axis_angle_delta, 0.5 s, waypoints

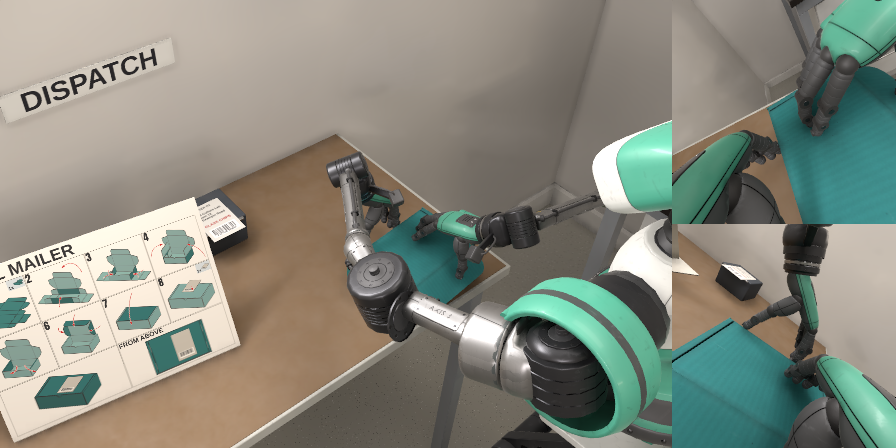R 446 -49 77, 24 7 -97, 97 6 24, 96, tips 15 -11 122, 21 106 124, 4 107 126, -12 107 122, -28 104 102. L 566 5 73, -9 15 -99, -17 97 16, 96, tips 15 12 123, 20 -106 124, 4 -107 126, -12 -107 122, -28 -103 103. Base. Camera -189 781 1137, 54 -48 -69, -65 -76 1

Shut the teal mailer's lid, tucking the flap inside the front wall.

right position: -1.0 -0.1 4.5; rotation: -0.09 1.00 0.02 4.4; thumb: 0.0 0.4 0.1; index: 0.0 0.0 0.0; middle: 0.0 0.0 0.0; ring: 0.0 0.0 0.0
left position: 0.0 0.0 -0.1; rotation: -0.23 0.76 -0.61 0.1; thumb: 0.0 0.0 0.0; index: 0.2 0.0 0.0; middle: 0.0 0.0 0.0; little: 0.0 -0.2 0.0
base: 0.0 0.0 0.0
